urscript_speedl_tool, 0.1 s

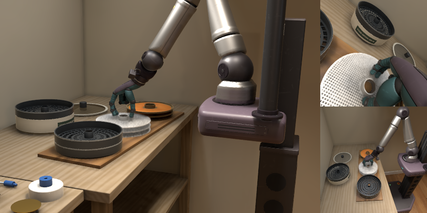R -130 408 1559, 1 100 1, -91 0 42, 54, tips 15 11 125, 24 80 126, 7 80 126, -10 40 66, -21 39 60. Base. Camera 1344, 1 24 97, 100 -2 0

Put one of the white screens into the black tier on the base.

speedl(in_tool([0.002, 0.000, 0.004, 0.00, 0.00, 0.00]), a=5)
rq_move(136)
set_thumb([0.000, 0.000, 0.000])
set_index([0.000, -0.016, 0.000])
set_middle([0.000, -0.014, 0.000])
set_ring([0.000, 0.000, 0.000])
set_little([0.000, 0.000, 0.000])
set_base([0.000, 0.000, 0.00])
